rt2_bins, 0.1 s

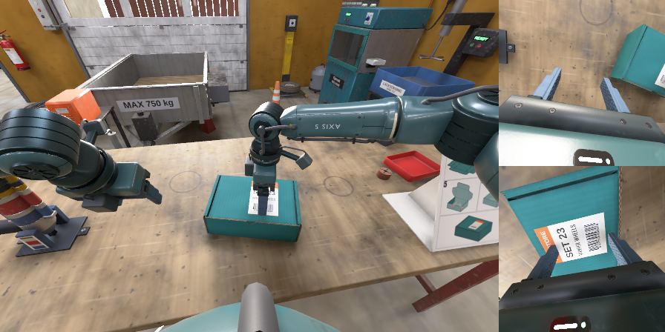R 455 -21 96, -3 0 -100, -100 6 3, 88. L 370 242 173, 41 3 -91, 8 -100 0, 70. Base. Head 2 40. Camera 114 3 482, 77 3 -64, 3 -100 0

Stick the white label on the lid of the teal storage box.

0 128 127 126 128 131 128 50 128 128 128 128 128 128 92 128 128 128 128 128
